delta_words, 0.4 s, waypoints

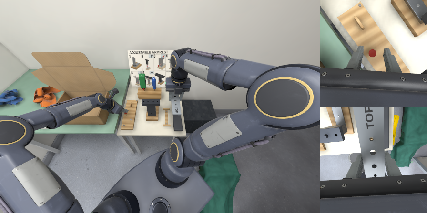R 81 447 387, 0 100 0, 100 0 0, 43. L -247 617 438, 33 86 38, 76 0 -65, 42. Base. Camera 697, 0 80 60, 100 0 0

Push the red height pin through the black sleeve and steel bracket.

R right 0 close 10 L down 36 away 1 tipaway 0 B500500500
